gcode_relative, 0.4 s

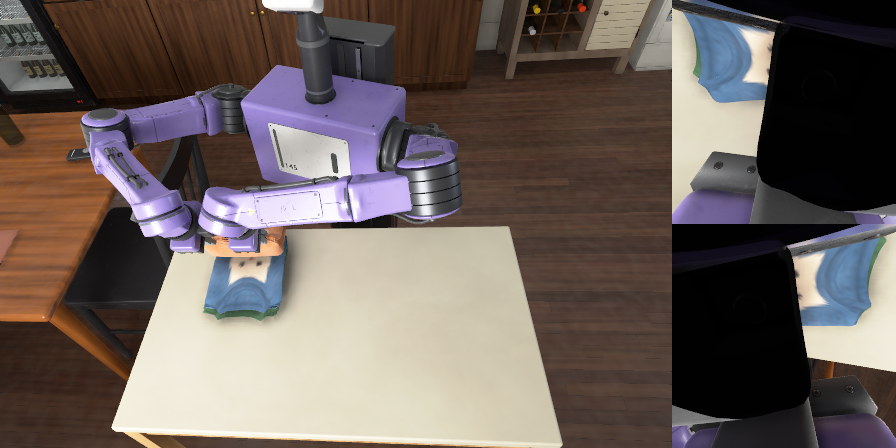R 385 -126 168, -41 -17 -90, 83 34 -45, 7. L 341 -21 168, -41 -17 -89, -83 -34 45, 6. Base. Camera 776 441 894, -55 -34 -76, -43 90 -9

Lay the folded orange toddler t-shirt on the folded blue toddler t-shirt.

T1 G91 G1 X14.4 Y6.0 Z-14.5 A-2.0 B4.6 C0.0 S0.0
T2 G91 G1 X15.0 Y6.6 Z-14.7 A-1.8 B4.5 C-0.1 S0.1
